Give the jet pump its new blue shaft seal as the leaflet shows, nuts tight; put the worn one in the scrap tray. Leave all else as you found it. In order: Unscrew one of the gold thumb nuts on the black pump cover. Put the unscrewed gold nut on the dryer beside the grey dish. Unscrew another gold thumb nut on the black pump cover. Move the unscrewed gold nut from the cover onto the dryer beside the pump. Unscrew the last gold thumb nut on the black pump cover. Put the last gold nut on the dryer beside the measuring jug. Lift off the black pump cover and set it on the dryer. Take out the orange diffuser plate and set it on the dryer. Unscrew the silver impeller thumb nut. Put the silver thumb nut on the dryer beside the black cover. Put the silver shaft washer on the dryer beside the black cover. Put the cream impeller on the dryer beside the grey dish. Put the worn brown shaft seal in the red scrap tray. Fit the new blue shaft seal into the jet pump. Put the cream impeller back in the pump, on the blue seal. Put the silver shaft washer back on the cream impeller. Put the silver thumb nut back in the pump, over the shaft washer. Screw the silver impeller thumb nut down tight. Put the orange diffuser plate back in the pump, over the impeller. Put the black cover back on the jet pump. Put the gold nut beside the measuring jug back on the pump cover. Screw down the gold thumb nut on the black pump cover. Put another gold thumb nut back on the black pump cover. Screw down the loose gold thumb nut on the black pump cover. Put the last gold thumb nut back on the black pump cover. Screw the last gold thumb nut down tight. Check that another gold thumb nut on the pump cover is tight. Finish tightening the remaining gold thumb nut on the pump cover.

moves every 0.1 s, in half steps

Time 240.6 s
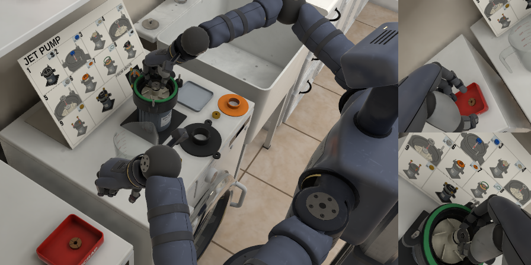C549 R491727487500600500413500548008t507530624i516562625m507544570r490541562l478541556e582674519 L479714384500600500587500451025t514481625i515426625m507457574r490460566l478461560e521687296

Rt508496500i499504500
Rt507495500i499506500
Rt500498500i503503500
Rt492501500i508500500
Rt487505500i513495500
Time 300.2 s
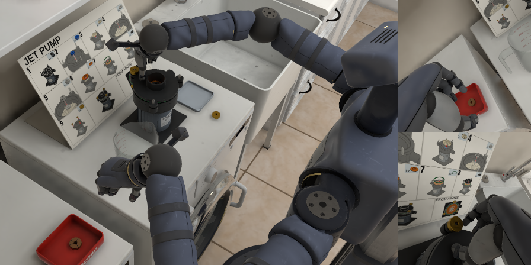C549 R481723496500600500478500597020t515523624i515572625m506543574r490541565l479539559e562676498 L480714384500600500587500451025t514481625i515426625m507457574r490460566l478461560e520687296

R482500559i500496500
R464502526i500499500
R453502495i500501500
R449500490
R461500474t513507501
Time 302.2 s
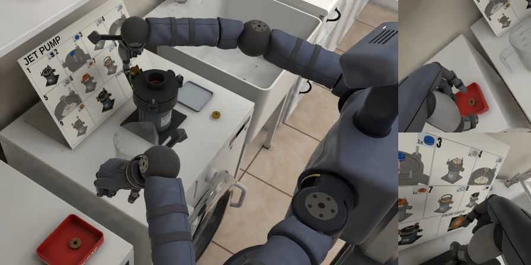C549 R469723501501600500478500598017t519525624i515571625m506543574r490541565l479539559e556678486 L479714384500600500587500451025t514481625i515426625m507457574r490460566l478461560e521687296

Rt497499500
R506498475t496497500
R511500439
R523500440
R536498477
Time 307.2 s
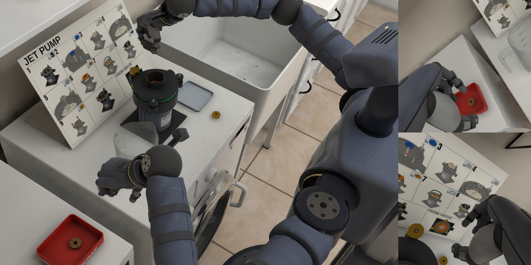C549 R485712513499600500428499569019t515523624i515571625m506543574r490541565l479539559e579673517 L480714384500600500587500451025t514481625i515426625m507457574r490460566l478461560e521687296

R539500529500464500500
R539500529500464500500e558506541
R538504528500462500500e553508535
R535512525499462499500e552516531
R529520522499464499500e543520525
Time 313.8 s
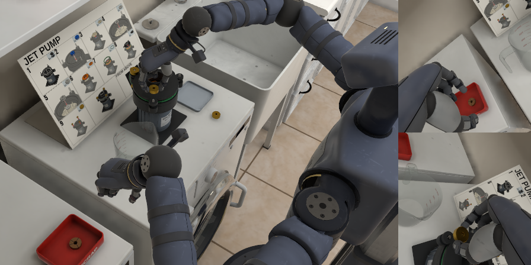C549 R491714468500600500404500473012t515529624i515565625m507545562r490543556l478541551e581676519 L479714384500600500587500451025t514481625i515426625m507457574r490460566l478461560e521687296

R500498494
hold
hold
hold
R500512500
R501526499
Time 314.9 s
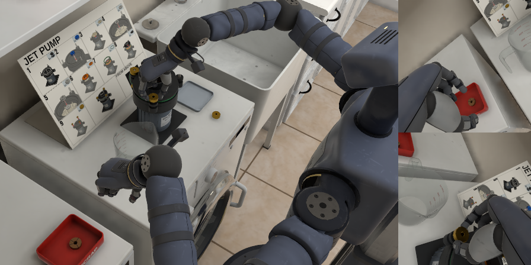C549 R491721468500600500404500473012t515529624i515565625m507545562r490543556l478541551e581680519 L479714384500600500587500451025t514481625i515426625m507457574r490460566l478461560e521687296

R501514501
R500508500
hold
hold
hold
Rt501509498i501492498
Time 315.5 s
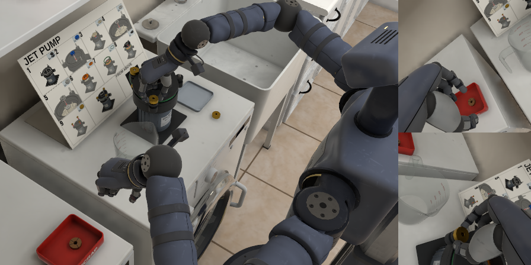C549 R491723468500600500404500473012t515529624i515565625m507545562r490543556l478541551e581681519 L479714384500600500587500451025t514481625i515426625m507457574r490460566l478461560e521687296

Rt500501500i500500501
Rt500499500i500502500
Rt500497500i500502500
Rt500497499i500503499
Rt500497500
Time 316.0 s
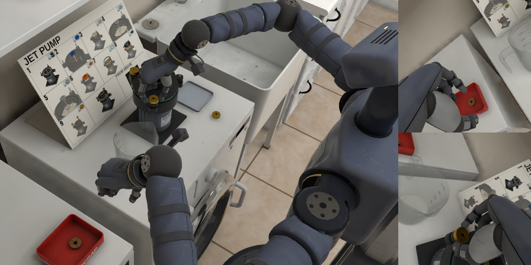C549 R491722468500600500404500473016t515526624i515568625m507545562r490543556l478541551e581681519 L479714384500600500587500451025t514481625i515426625m507457574r490460566l478461560e521687296

Rm500499502r500499501l500499501
Rm500499506r500499502l500499504
Ri500501501r500498506l500499503
Rt500499500m500500506r500499504l501499506
Rm500499506
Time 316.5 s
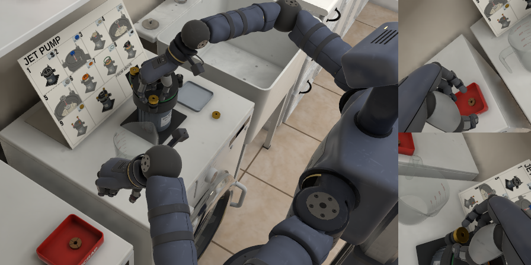C549 R491723468500600500404500473019t514523624i515570625m507544568r490541560l478540554e581681519 L479714384500600500587500451025t514481625i515426625m507457574r490460566l478461560e521687296

Rr500500502l501499504
R513500493t501500500l500500502
R536498482m499500502r500500502
R536498491r500500502
R511498514r500500502
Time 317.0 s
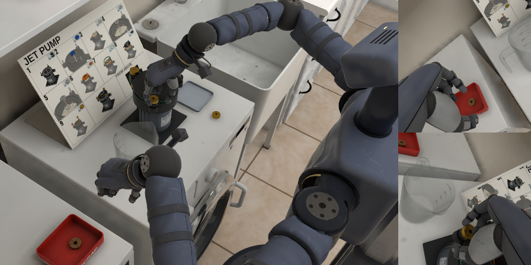C549 R496722465499600500404499473022t515523624i515575626m506543574r490541563l478539559e583680521 L479714384500600500587500451025t514481625i515426625m507457574r490460566l478461560e521687296

R492500538499500499500r500500502
R492502552i500493499r500500502
R475502543i500490498e499498499
R445502511i500488498
R441498479i500495499
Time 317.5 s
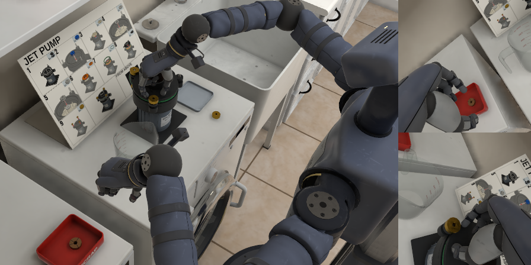C549 R490722473500600499404500473018t515523624i516569625m506543574r490541566l478539559e582681520 L480714385500600500587500451025t514481625i515426625m507457574r490460566l478461560e520687296

R474500458i500501500
R504500455
R514500451i499502501 L503498500
R529500458t511505501
R558498480t514510500 L499500493
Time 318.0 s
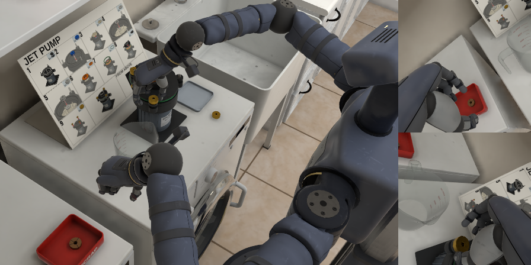C549 R490722464500600500404500473026t511516625i515571626m506543574r490541566l478539559e578680516 L480714385500600500587500451025t514481625i515426625m507457574r490460566l478461560e520687296

R556500512t509510499
R523500536t500502500e529494522
R497502549t497499500e517496512 L504498507
R490500556i500499499e517502512
R473502545i499493499
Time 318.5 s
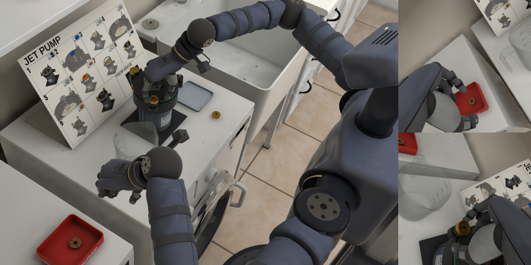C549 R495722470500600500404500472023t516524624i515579626m506543574r490541566l478539559e585680522 L479714383500600501587500451025t514481625i515426625m507457574r490460566l478461560e521687295

R445502511i500490498 L501498507
R444500479i500495499
R475500460i500499500 L499500496
R504500455
R512498449
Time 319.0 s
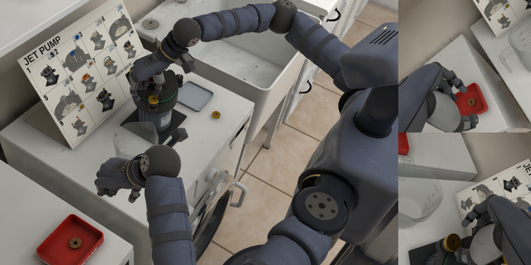C549 R486723469500600500404500473022t508520624i515571625m506543574r490541566l478539559e578681517 L479714384500600500587500451025t514481625i515426625m507457574r490460566l478461560e520687296

R528498457t511504501 L501498499
R560498476t517506501 L499500493
R559498504t518509500e546496536
R523498533t503503500e531498523 L503500497
R496502548t497500500e518502513
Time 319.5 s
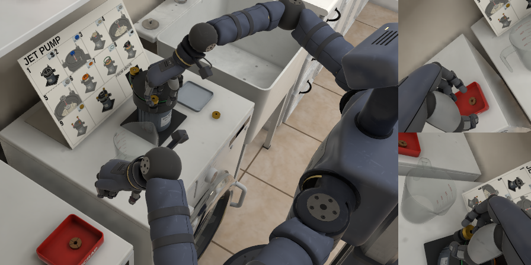C549 R496722465499600500404499473018t520524624i516571626m506543574r490541566l478539559e584680521 L480714383500600501587500451025t514481625i515426625m507457574r490460566l478461560e521686295

R490504556e517502512 L498502507
R473504550t497499500
R443504521i498491499 L500498508
R445500483
R478498460i500499500
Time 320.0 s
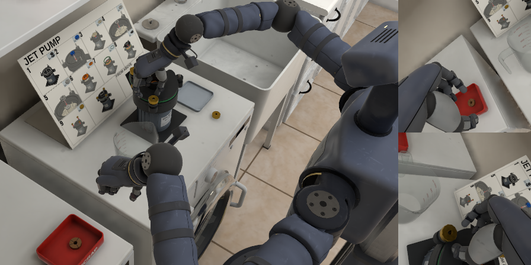C549 R487723472500600499404500473019t515523624i515571625m506543574r490541566l478539559e579681518 L479714385500600500587500451025t514481625i515426625m507457574r490460566l478461560e520687296

R505498451 L499502493
R511498448 L503500497
R526498458t511504500 L503498497
R560498479t517507501
R561496503t517509500
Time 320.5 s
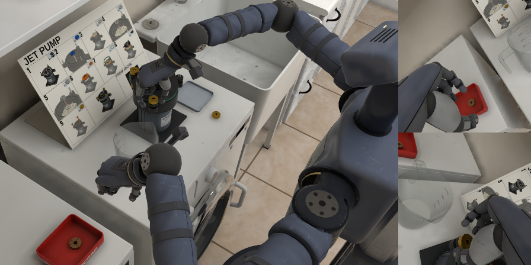C549 R493723464500600500404500473021t514521624i515571625m506543574r490541566l478539559e580680519 L479714384500600500587500451025t514481625i515426625m507457574r490460566l478461560e521687296

R525498532t504503500
R496502548t498500500e517498512
R490504556t496498500 L498502507
R473504547
R444502514t498499500i498490499 L501500507
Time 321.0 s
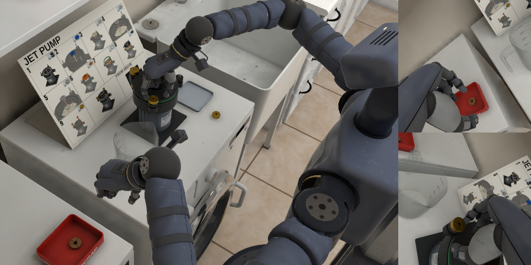C549 R493723472500600500404500473021t516523624i515574626m506543574r490541566l478539559e585681522 L479714383500600500587500451025t514481625i515426625m507457574r490460566l478461560e521687296

R444498482i499496499 L503498503
R478498460i500499500
R504500452 L500500494
R511498448t504502500i500501500
R528498457t511505501 L504498499
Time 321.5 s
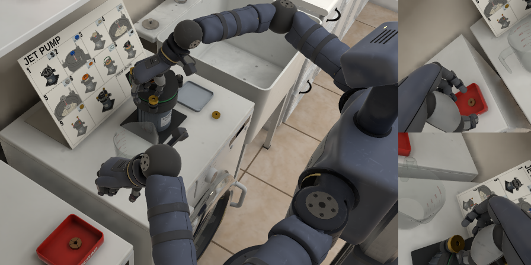C549 R487723466500600500404500473027t503515624i515571626m506543574r490541566l478539559e577680516 L480714385500600500587500451025t514481625i515426625m507457574r490460566l478461560e520687296

R558498480t516509501e535490528
R556500512t510510500e546494536 L497502491
R523500536t501502499e531500523
R497502549t497499500e518504513 L501498507
R490502556
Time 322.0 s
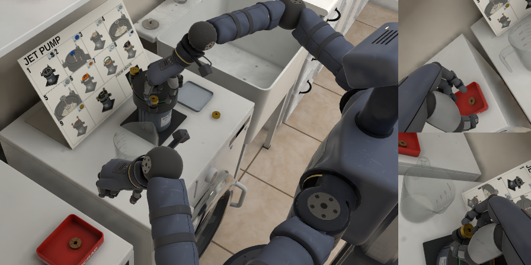C549 R495722467499600499404499472022t517524624i516577626m506543574r490541566l478539559e584680521 L480714383500600500587500451025t514481625i515426625m507457574r490460566l478461560e521687295

R473502545i499493499
R446502513t499500500i500490499 L501500504
R445500480i500496500
R477500458i500499500
R504498452i500501500
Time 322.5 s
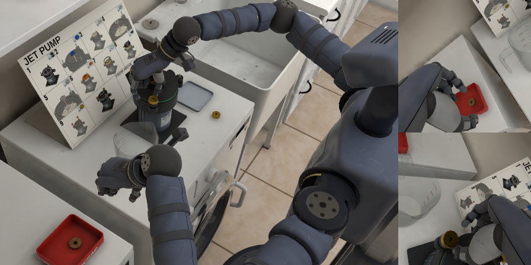C549 R486723470500600500404500473021t511520624i515570625m506543574r490541566l478539559e578681517 L479714384500600500587500451025t514481625i515426625m507457574r490460566l478461560e520687296

R511498448 L503498500
R528498457t511505500 L503498497
R557498481t514511500e535490528
R556498515t509510499e546494536
R525500537t500502500e531500523
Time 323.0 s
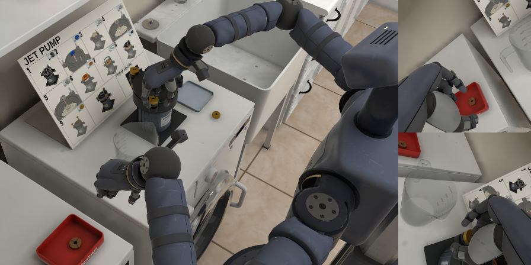C549 R495723464500600500404500473018t518524624i515571625m506543574r490541566l478539559e583679521 L479714383500600501587500451025t514481625i515426625m507457574r490460566l478461560e521686295

R497502549t497499500e518504513 L504498507
R489502555
R473504545i498493499
R446502513i498490499 L500498506
R445500480i500496500
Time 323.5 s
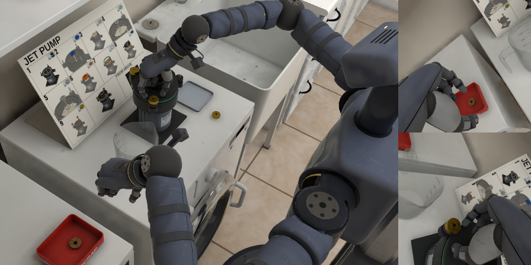C549 R490723473500600499404500473019t515523624i515571625m506543574r490541566l478539559e582681520 L480714384500600500587500451025t514481625i515426625m507457574r490460566l478461560e521687296

R477500458i500499500 L499500496
R504498452
R511498448
R507498452t512504501
R499498465t515510500 L500502494
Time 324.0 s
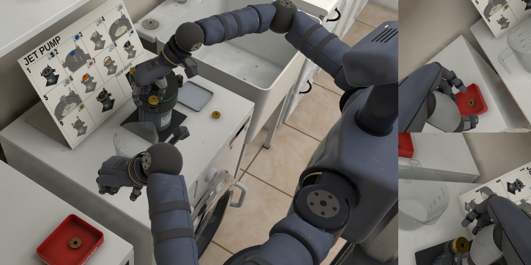C549 R488723464500600500404500473030t508512624i515571625m506543574r490541566l478539559e577680516 L480714385500600500587500451025t514481625i515426625m507457574r490460566l478461560e520687296

R495498480t512514499
Rt504508499
R503500506t498501500 L501498504
Rt496498500
L501498501
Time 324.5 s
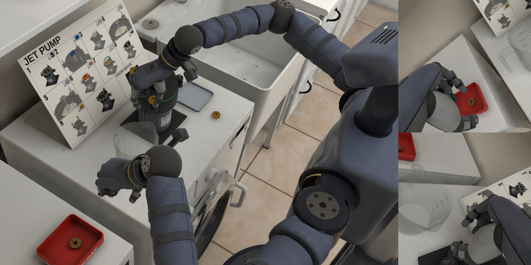C549 R488723462500600500404500473017t517525624i515571625m506543574r490541566l478539559e576680515 L480714384500600500587500451025t514481625i515426625m507457574r490460566l478461560e521687296

Rt498498500
R518500505t498498501e515494513
R558500517e547488538
R563500531e554494542
R526498539
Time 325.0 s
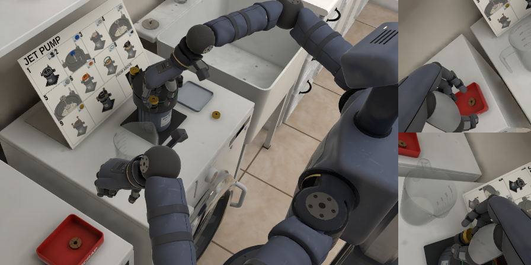C549 R495723464500600500404500473020t515522625i515571625m506543574r490541566l478539559e583679521 L479714384500600500587500451025t514481625i515426625m507457574r490460566l478461560e521687296

R493500542t500501500
R486502555
R473502545i498492499
R446502516i499489499
R444500479i500496500
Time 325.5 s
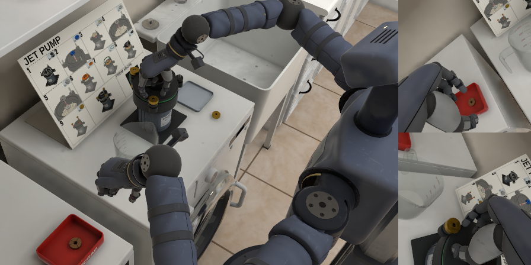C549 R492723473500600500404500473020t515523625i515572625m506543574r490541566l478539559e582680520 L479714384500600500587500451025t514481625i515426625m507457574r490460566l478461560e521687296

R476500457i500499500
R504498452i500501500
R511498448i500501500
R528498460t511505500e503486500
R557498481t514511500e533490526 L500500494
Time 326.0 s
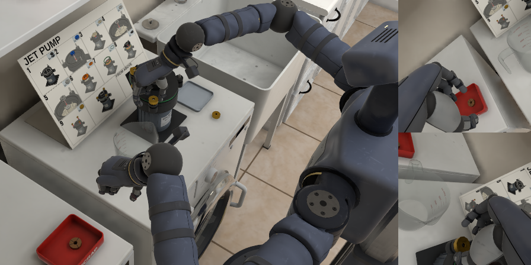C549 R490723464500600500404500473026t511516625i515571625m506543574r490541566l478539559e578679516 L480714385500600500587500451025t514481625i515426625m507457574r490460566l478461560e520687296

R556500513t509510499e547500538
R523500536t501502500e532502525
R497500549t498499500
R490502556t496498500 L500500506
R472502546
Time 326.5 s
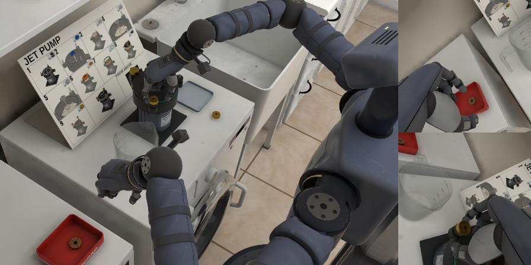C549 R495723468499600500404499472023t517524624i516579626m506543574r490541566l478539559e585680522 L480714383500600501587500451025t514481625i515426625m507457574r490460566l478461560e521687295

R444502514t499499500i499489499
R445500480i500495499
R477500458i500499500
R504498452
R511498448
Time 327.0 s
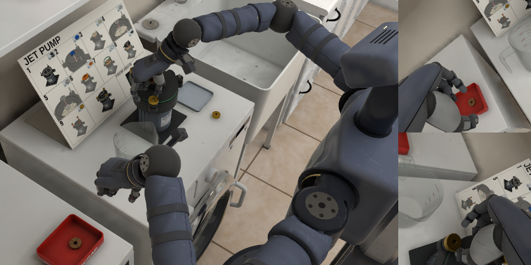C549 R487723468500600500404500473024t506518624i515571625m506543574r490541566l478539559e578680517 L479714384500600500587500451025t514481625i515426625m507457574r490460566l478461560e520687296

R526498458t511506500 L503498497
R557500481t513511500e533490526
R556500515t508510499e550490538
R525500537t500502500
R497500549t498499500 L501498507
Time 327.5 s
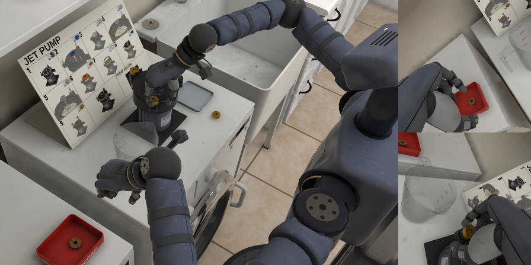C549 R496723465499600500404499473018t518525624i516572626m506543574r490541566l478539559e584679521 L480714383500600501587500451025t514481625i515426625m507457574r490460566l478461560e521687295

R489502555t497498500
R472502546
R444502514i499490498 L503500506
R445500480i500496499
R477500458i500499500
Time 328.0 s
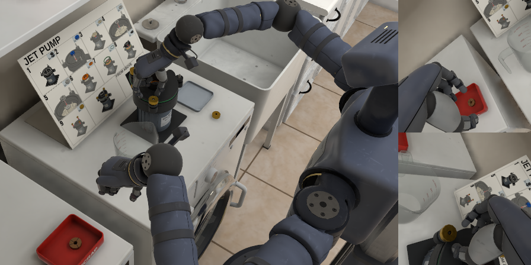C549 R488723473500600499404500473019t515523624i515570625m506543574r490541566l478539559e579680518 L480714385500600500587500451025t514481625i515426625m507457574r490460566l478461560e520687296

R504500452
R511498448 L501498499
R508486451t512504501 L503498497
R501466463t515510501e492474489
R503450486500502500500t513514500 L497502491
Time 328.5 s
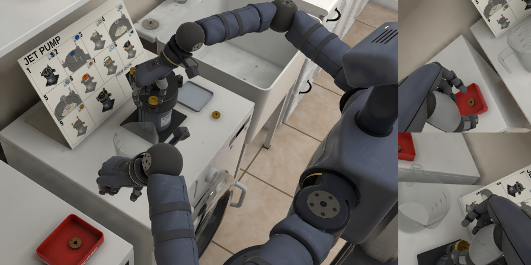C549 R488722463500600500404500473028t512514625i515571625m506543574r490541566l478539559e576678515 L480714385500600500587500451025t514481625i515426625m507457574r490460566l478461560e521687296

R520448512500506500500t503507500
R536460529500512500500t498500500
R547478535500518500500t496498500 L504496507
R558494538500522500500t497498500 L501498504
R574500546500524500500t498499500
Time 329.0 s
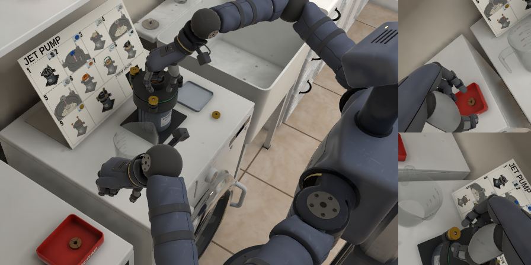C549 R497712468500600500401500485019t516523625i515571625m506543574r490541566l478539559e585672521 L480714384500600500587500451025t514481625i515426625m507457574r490460566l478461560e521687296

R586500556500526500500e585490549
R593500563500526500500
R596504566500528497500
R595508562500530497500
R585526554499530499500
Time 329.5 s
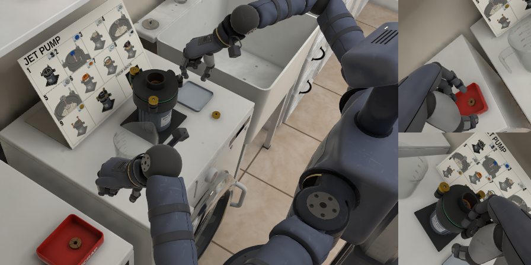C549 R519712483499600500400499508019t515523625i515571625m506543574r490541566l478539559e609672532 L480714384500600500587500451025t514481625i515426625m507457574r490460566l478461560e521687296

R572554547499528499500
R560580540500528497500e555530514
R547594532501528499500e541532511
R538594525501526499500
R531588521501522499500
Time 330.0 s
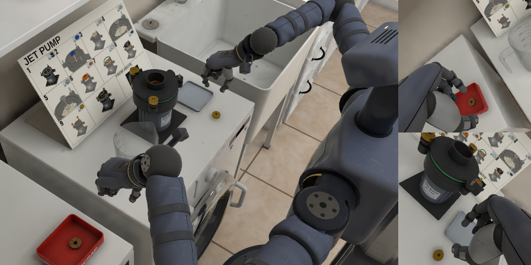C549 R537733494500600500407500536019t515523625i515571625m506543574r490541566l478539559e624681536 L479714384500600500587500451025t514481625i515426625m507457574r490460566l478461560e521687296

R527576516500520500500
R521566513500518500500
R514560509500514500500
R507560504
R501548501e493514498
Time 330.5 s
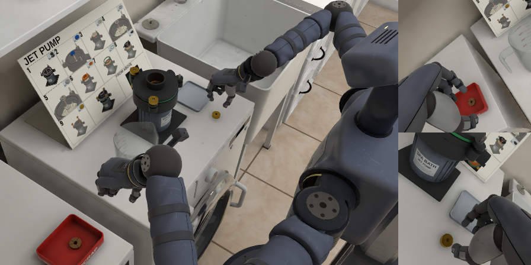C549 R542751497500600500413500549019t515523625i515571625m506543574r490541566l478539559e625690537 L479714384500600500587500451025t514481625i515426625m507457574r490460566l478461560e521687296

R500530500500502500500
R500512500
hold
R500500500
hold
hold
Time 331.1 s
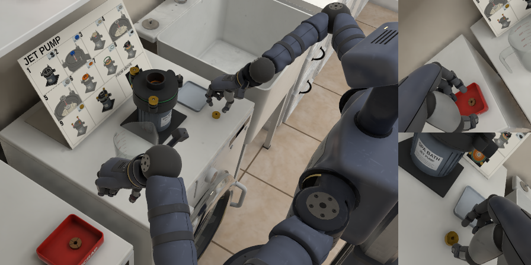C549 R542755497500600500413500549019t515523625i515571625m506543574r490541566l478539559e624691537 L479714384500600500587500451025t514481625i515426625m507457574r490460566l478461560e521687296

R500520500t500496500i500503500
R500540500
R500544500t500497500
R500536500
R501520499
